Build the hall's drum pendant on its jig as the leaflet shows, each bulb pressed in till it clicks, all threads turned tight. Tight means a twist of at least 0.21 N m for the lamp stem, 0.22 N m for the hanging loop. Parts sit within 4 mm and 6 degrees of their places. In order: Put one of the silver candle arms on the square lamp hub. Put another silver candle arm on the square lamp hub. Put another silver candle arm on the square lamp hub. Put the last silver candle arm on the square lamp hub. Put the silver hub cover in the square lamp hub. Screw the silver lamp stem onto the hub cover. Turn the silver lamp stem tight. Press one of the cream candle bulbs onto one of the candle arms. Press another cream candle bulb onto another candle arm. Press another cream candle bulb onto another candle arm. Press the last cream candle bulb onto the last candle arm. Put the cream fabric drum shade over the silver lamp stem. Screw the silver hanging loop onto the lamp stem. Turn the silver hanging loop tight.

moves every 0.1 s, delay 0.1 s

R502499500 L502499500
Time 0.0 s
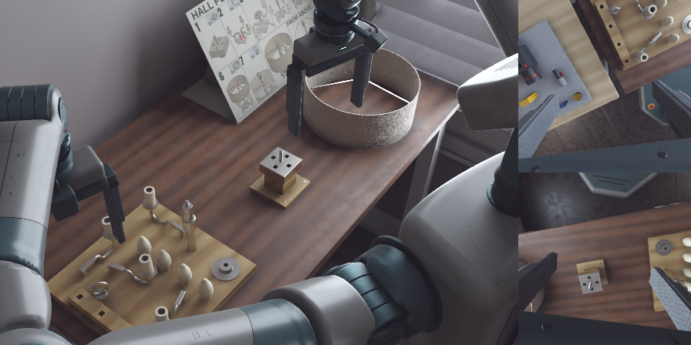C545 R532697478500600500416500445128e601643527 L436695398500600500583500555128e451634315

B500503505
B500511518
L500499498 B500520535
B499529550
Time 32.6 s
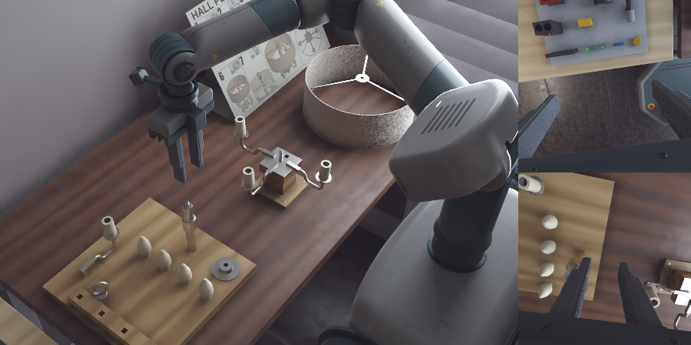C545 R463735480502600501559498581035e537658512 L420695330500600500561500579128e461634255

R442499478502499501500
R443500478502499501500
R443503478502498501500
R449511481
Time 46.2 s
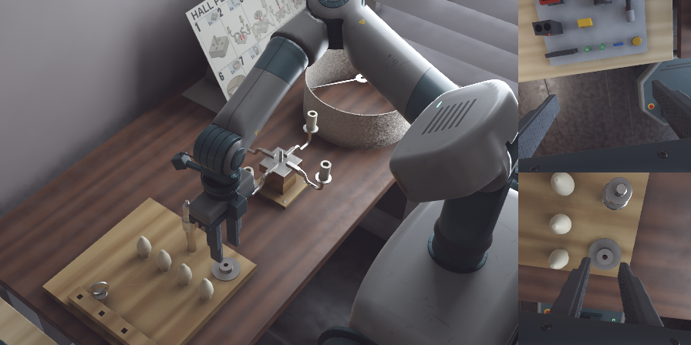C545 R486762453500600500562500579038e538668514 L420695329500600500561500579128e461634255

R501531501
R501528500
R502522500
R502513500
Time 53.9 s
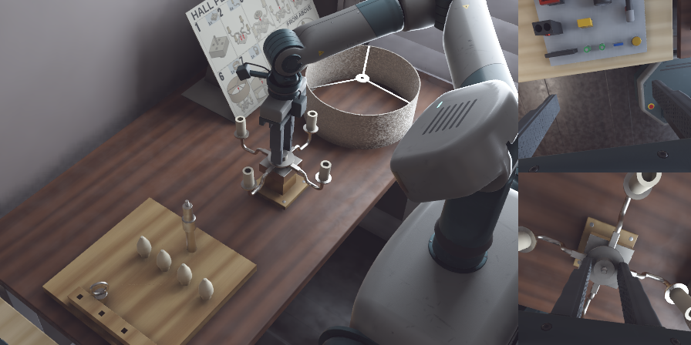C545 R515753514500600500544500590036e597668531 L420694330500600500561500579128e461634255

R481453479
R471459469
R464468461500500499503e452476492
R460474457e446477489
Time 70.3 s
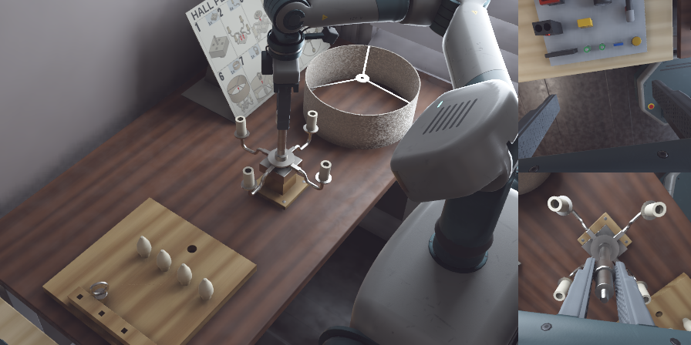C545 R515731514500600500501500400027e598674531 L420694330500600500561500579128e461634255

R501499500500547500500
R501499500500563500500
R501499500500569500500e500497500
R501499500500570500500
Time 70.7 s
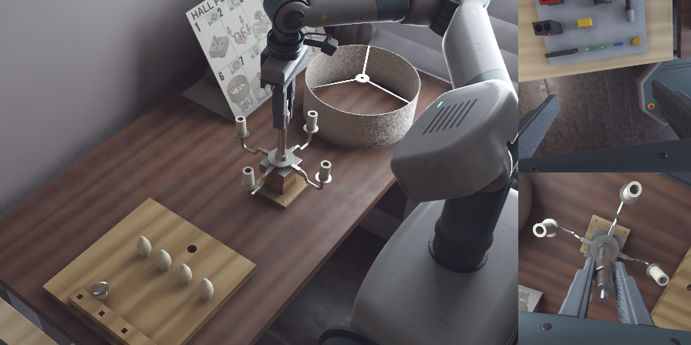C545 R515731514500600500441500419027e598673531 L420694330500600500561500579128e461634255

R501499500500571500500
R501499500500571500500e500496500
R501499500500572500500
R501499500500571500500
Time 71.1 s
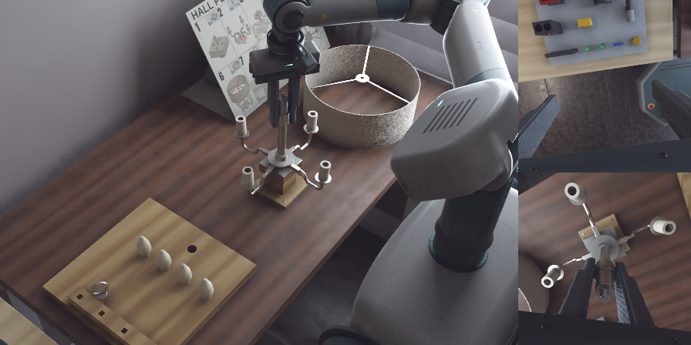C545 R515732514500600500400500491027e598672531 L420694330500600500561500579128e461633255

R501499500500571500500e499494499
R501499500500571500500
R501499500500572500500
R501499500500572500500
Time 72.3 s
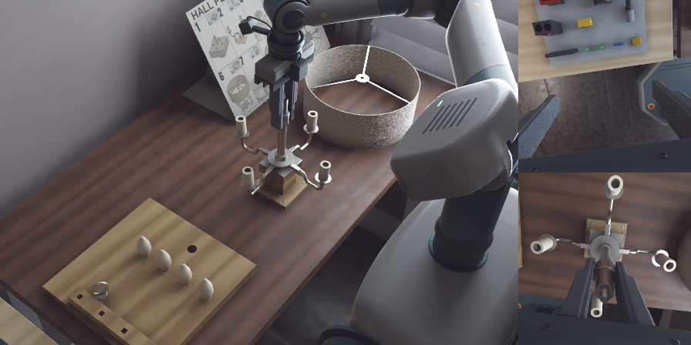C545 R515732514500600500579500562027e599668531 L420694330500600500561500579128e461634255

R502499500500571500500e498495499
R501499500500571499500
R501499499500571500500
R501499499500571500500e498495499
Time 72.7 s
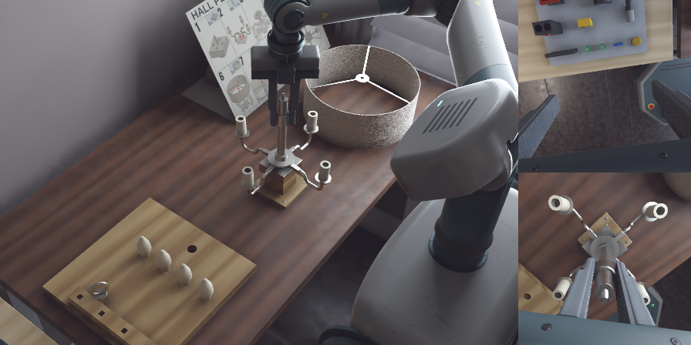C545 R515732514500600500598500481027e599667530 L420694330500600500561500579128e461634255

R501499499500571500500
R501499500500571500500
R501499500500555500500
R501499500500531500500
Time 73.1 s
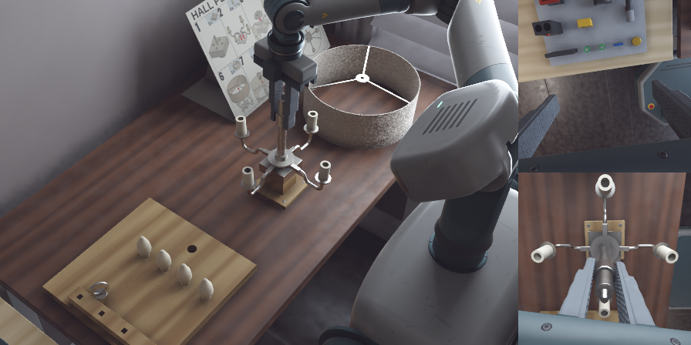C545 R515732514500600500554500416027e599666530 L420694330500600500561500579128e461634255

R501499500500512500500
hold
hold
hold
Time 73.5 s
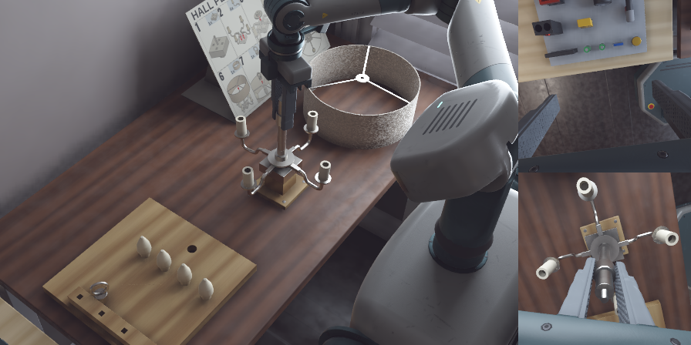C545 R515732514500600500545500411027e599666530 L420694330500600500561500579128e461634255

R501499500500500500510
R501499500500500500509
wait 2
R501499499500493500500
R501499499500472500500e499499500
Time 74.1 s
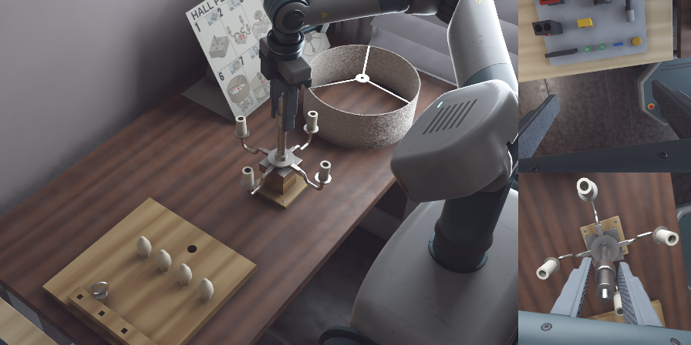C545 R515732514500600500545500411036e599666530 L420694330500600500561500579128e461634255

R501500499500450500500
R501500500500435500500
R501500500500430500500e499504501
R501499500500429500500
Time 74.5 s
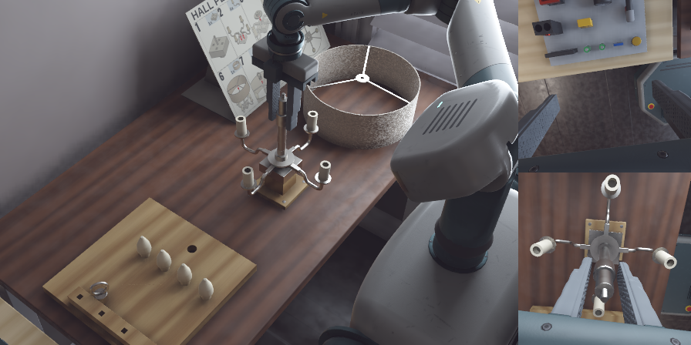C545 R515732514500600500587500450036e599666530 L420694330500600500561500579128e461634255

R501499500500429500500
R501499499500429500500e499505501
R501499499500429500500
R502500499500429500500e498502500
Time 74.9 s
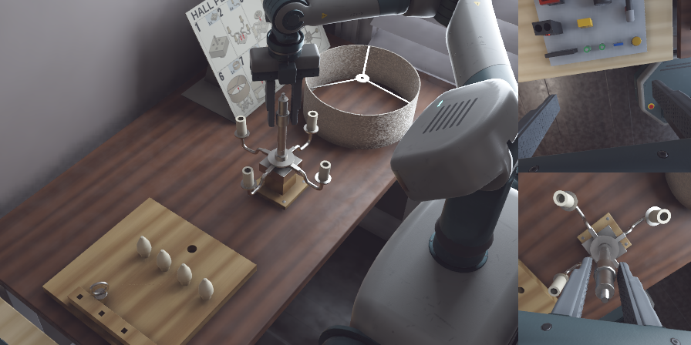C545 R515732514500600500595500533036e598668531 L420694330500600500561500579128e461634255

R501499500500429500500
R501499500500428500500
R501499500499428500500
R501500500499429500500e500504501
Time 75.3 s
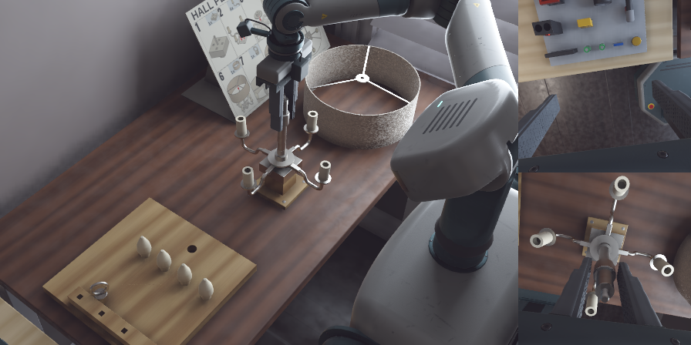C545 R515732514500600500537500593036e598669531 L420694330500600500561500579128e461634255

R501500500500429500500
R501499500500429501500
R501499499500429500500e498502500
R501499500500429500500
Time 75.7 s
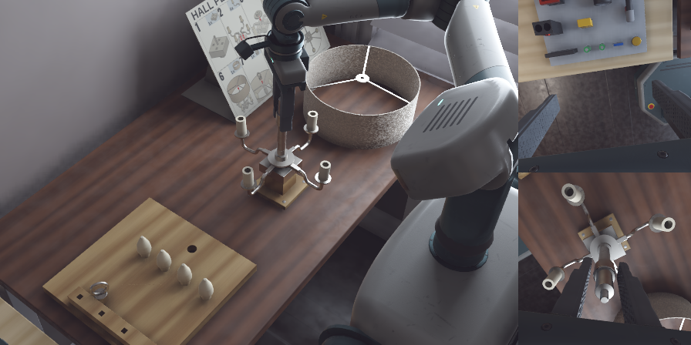C545 R515732514500600500455500589036e598670531 L420694330500600500561500579128e461634255

R501499500500429500500
R501499500500429500500
R501500500500429500500e498502500
R501500499500429500500
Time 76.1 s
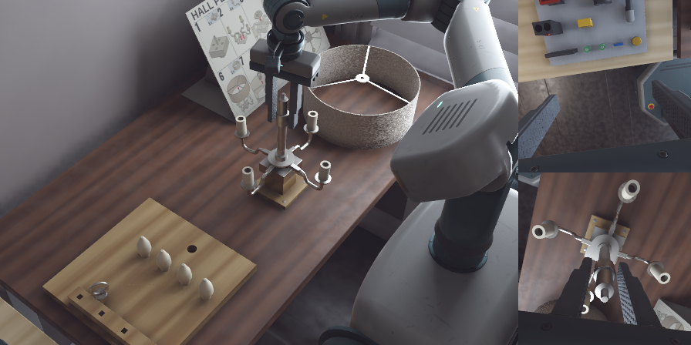C545 R515732514500600500403500524036e598672531 L420694330500600500561500579128e461634255

R501499499500429500500
R501499499500428500500
R501499500500428500500e499504501
R501499500500429500500
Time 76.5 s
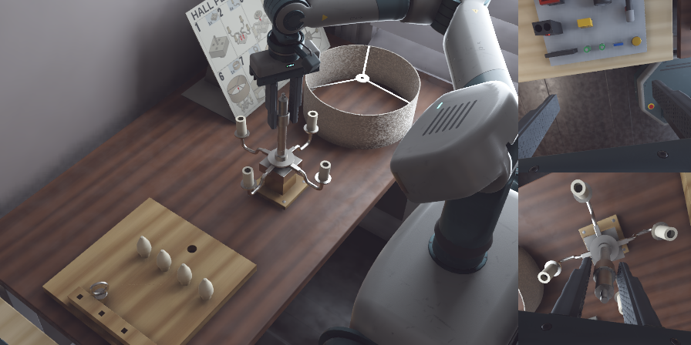C545 R515732514500600500418500443036e598673531 L420694330500600500561500579128e461634255

R501499500500429500500
R501500500500432500464e498502500
R501500500500450500500
R501499500500473500500
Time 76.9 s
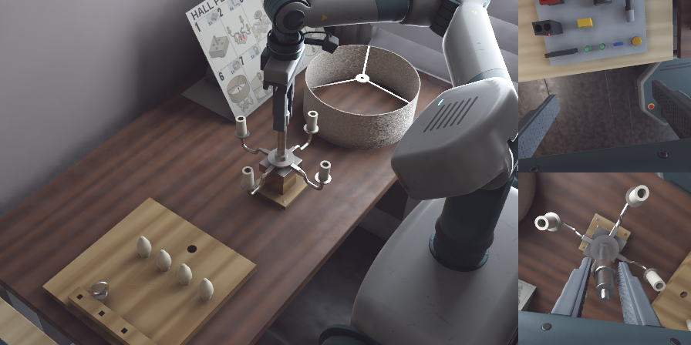C545 R515732514500600500487500401027e598674531 L420695330500600500561500579128e461634255

hold
R501499500500501500500
R501499499500521500500
R501499499500544500500
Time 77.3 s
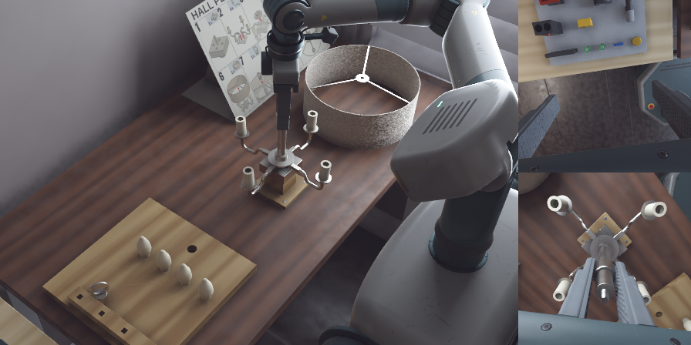C545 R515732514500600500499500400027e598674531 L420694330500600500561500579128e461634255

R501499500500562500500
R501499500500569500500e501496500
R501499500500571500500
R501499500500571500500
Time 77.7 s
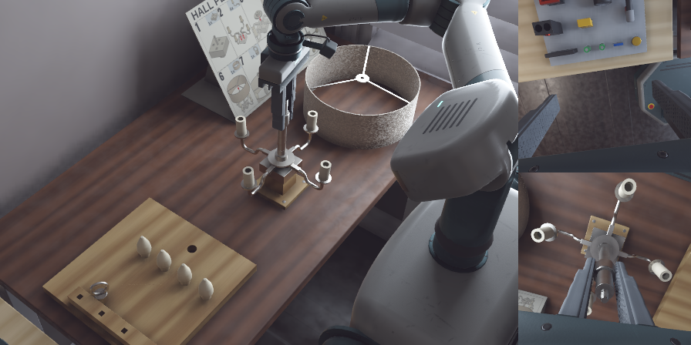C545 R515732514500600500434500425027e598673531 L420694330500600500561500579128e461634255

R501499500500571500500e500497500
R501499500500571500500
R501499500500571500500
R501499500500571500500e498494499
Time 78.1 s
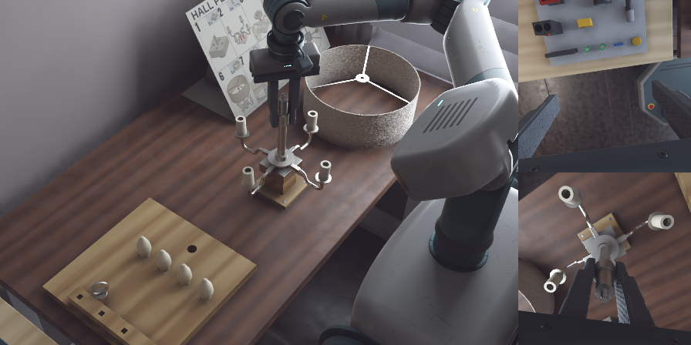C545 R515732514500600500400500500027e598672531 L420694330500600500561500579128e461634255

R501499500500572500500
R501499500500572500500
R501499500500571500500
R501499500500571500500e500497500
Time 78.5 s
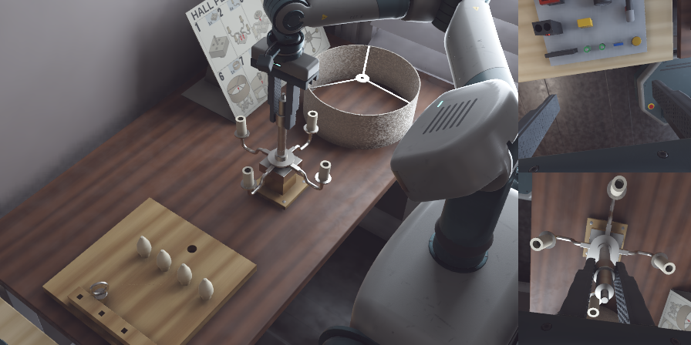C545 R515732514500600500434500575027e598671531 L420694330500600500561500579128e461634255

R501499500500571500500
R501499499500571500500
R501499500500571500500e498494499
R501499500500571500500
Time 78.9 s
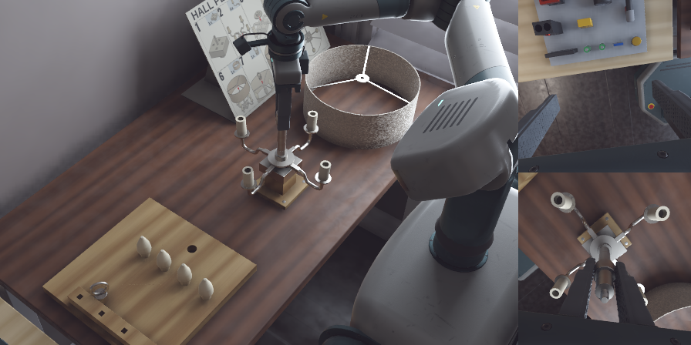C545 R515732514500600500513500599027e598670531 L420694330500600500561500579128e461634255

R501499500500572500500
R501499499500572500500
R501499499500571500500e498494499
R501499500500571500500
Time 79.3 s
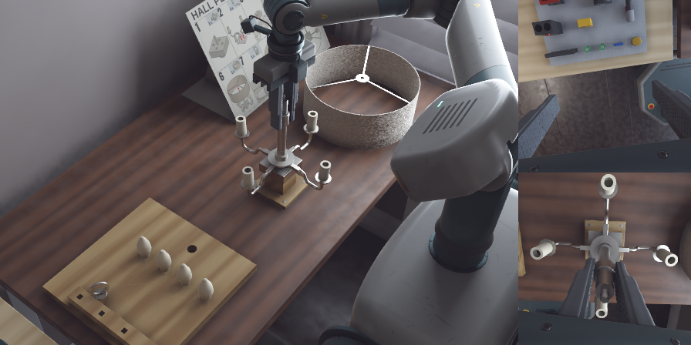C545 R515732514500600500584500555027e599668531 L420694330500600500561500579128e461634255

R501499500500571500500
R501499500500572500500
R501499500500571500500e498494499
R501499500500571500500
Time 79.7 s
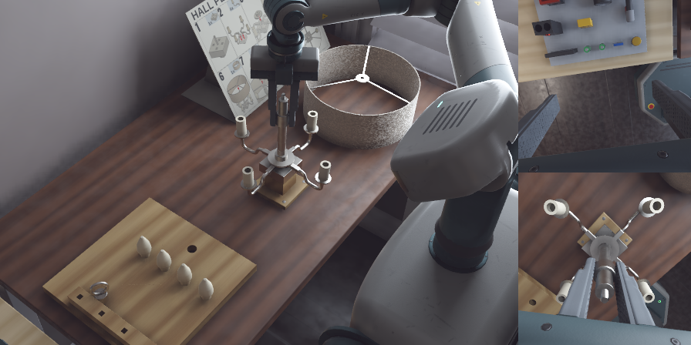C545 R515732514500600500596500473027e599667530 L420694330500600500561500579128e461634255

R501499500500571500500
R501499500500557500500
R501499500500534500500
hold
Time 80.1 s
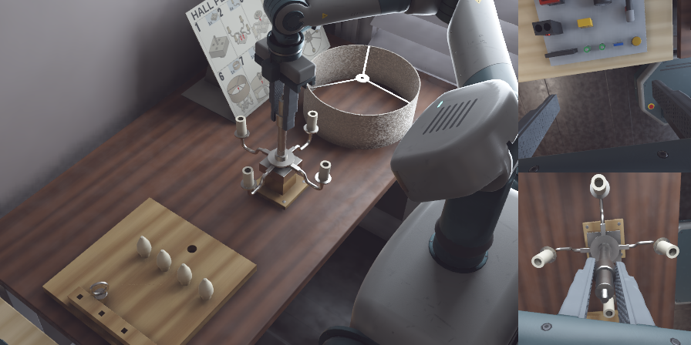C545 R515732514500600500551500414027e599665530 L420694330500600500561500579128e461634255

hold
hold
hold
R501499500500500500510
R501499500500500500509
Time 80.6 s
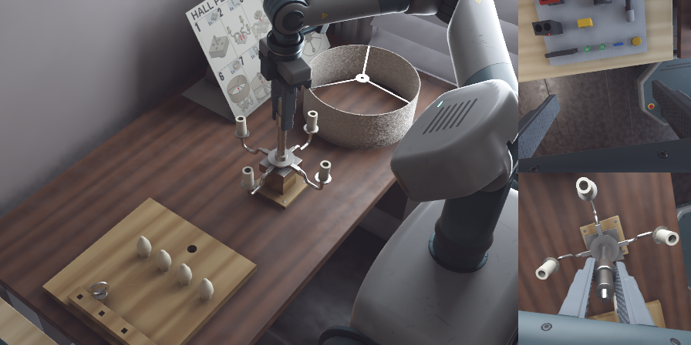C545 R515732514500600500545500411027e599665530 L420694330500600500561500579128e461634255

hold
hold
R501499499500494500500
R501499499500474500500
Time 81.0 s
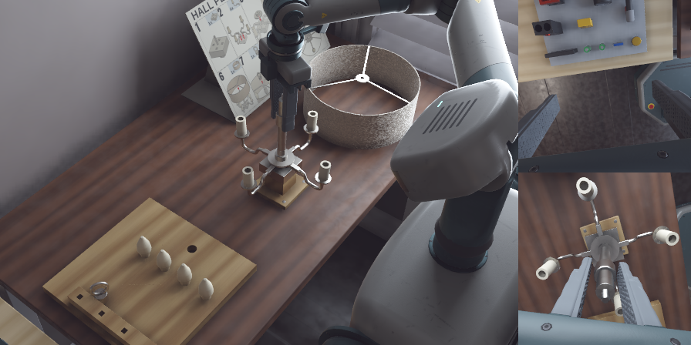C545 R515732514500600500546500411036e599665530 L420694330500600500561500579128e461634255

R501499499500452500500e498500500
R501500500500436500500
R501499500500431500500
R501499500500429500500
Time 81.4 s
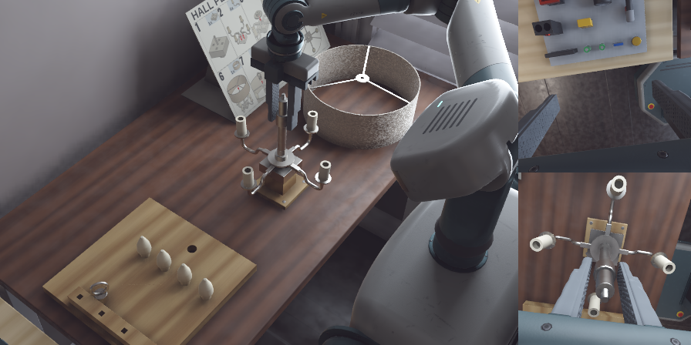C545 R515732514500600500591500458036e598666530 L420694330500600500561500579128e461634255

R501499500500429501500e501505501
R501500499500429501500
R502500499500429500500
R502500499500429500500e497503500
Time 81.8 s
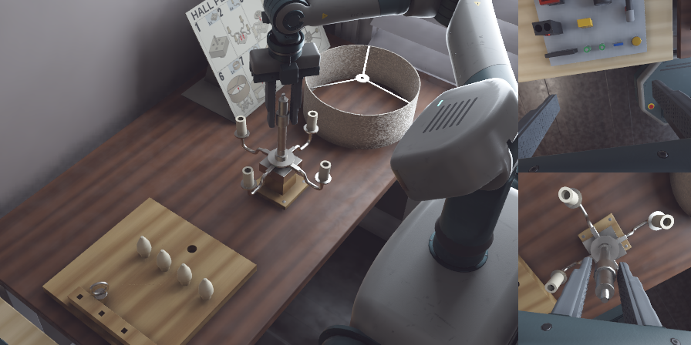C545 R515732514500600500591500540036e599668531 L420694330500600500561500579128e461634255

R501499500500429500500
R501499500500429500500
R501499500500428500500
R501499500500428500500e498502500
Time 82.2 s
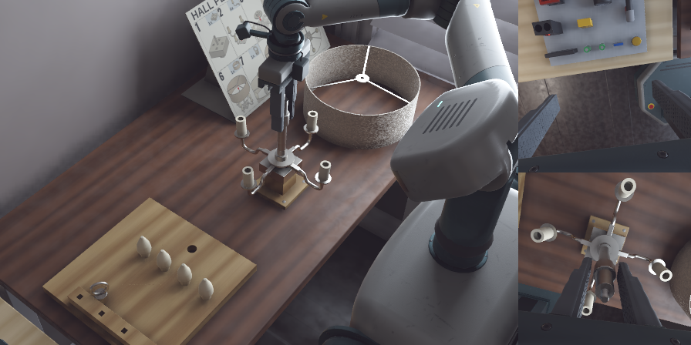C545 R515732514500600500529500596036e598669531 L420694330500600500561500579128e461634255

R501499500500429500500
R501499500500429500500
R501499499500429500500
R501500500500429500500e500505501
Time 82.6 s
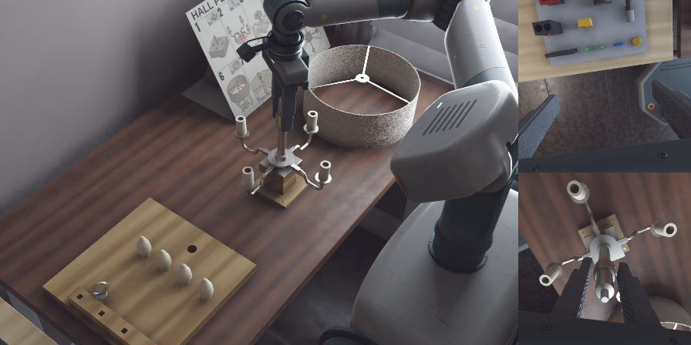C545 R515732514500600500447500585036e598671531 L420694330500600500561500579128e461634255

R501499500500429500500
R501499500500429500500
R501500499500429500500e497502500
R501499499500429500500
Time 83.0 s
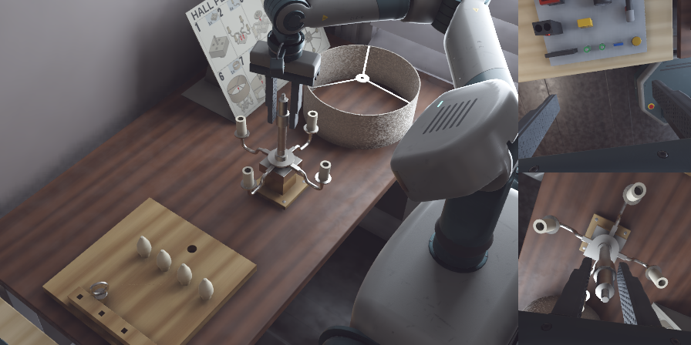C545 R515732514500600500401500516036e598672531 L420694330500600500561500579128e461634255

R501499499500429500500
R501499500500429500500
R501500500500428500500e497502500
R501500500500428500500
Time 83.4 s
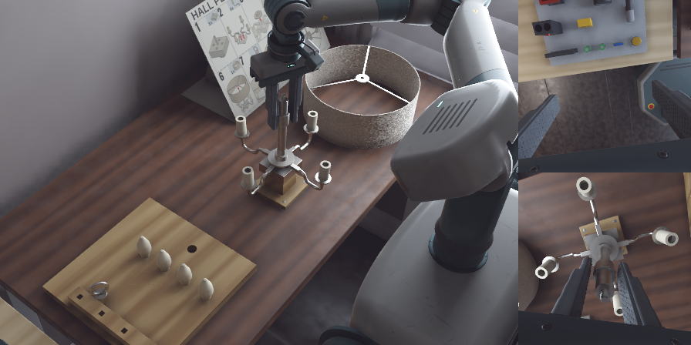C545 R515732514500600500423500436036e598673531 L420694330500600500561500579128e461634255

R501499500500429500500
R501499500500431500464
R501499500500448500500
R501499500501471500500
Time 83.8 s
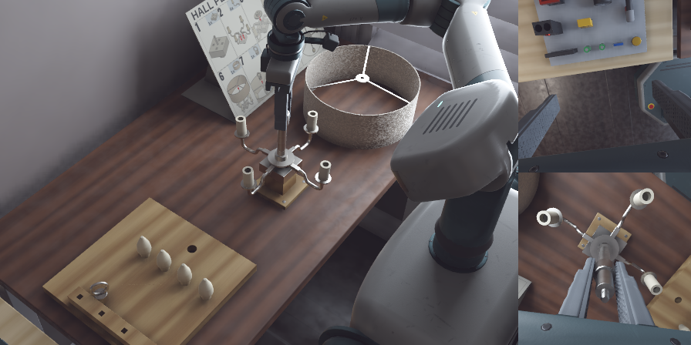C545 R515732514500600500492500400027e598675531 L420694330500600500561500579128e461634255

hold
R501500500500499500500
R501500500500519500500e500497500
R501500500500542500500
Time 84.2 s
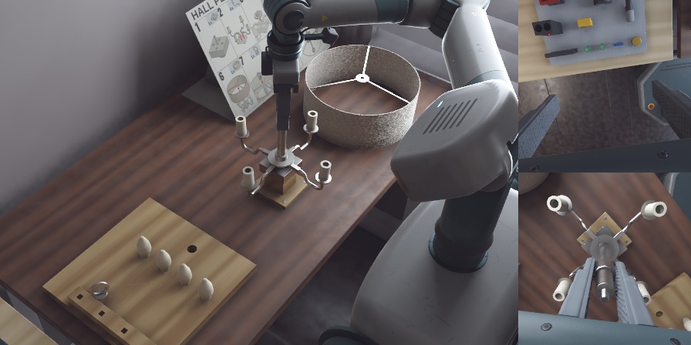C545 R515732514500600500496500400027e598675531 L420694330500600500561500579128e461634255

R501500500500561500500
R501500500500568500500e500497500
R501500500500570500500
R501500500500571500500
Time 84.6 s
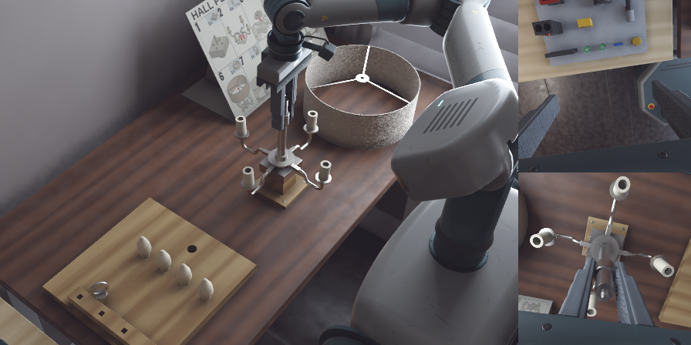C545 R515732514500600500428500430027e598673531 L420694330500600500561500579128e461633255

R501500500500572500500e498494499
R501500500500572500500
R501500500500571500500
R501500500500571500500
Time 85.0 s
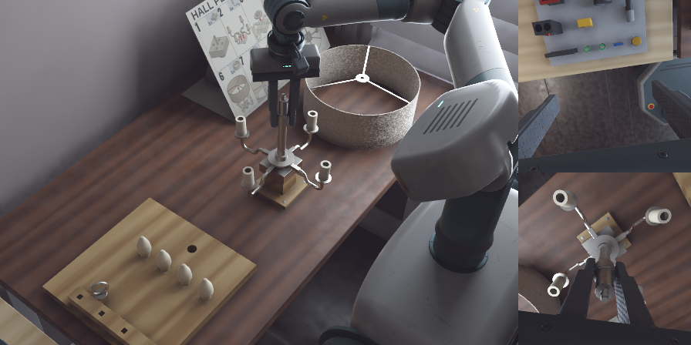C545 R515732514500600500400500509027e598672531 L420694330500600500561500579128e461634255

R501500500500571500500e500497500
R501500500500571500500
R501500500500571500500
R501500500500571500500e500496500
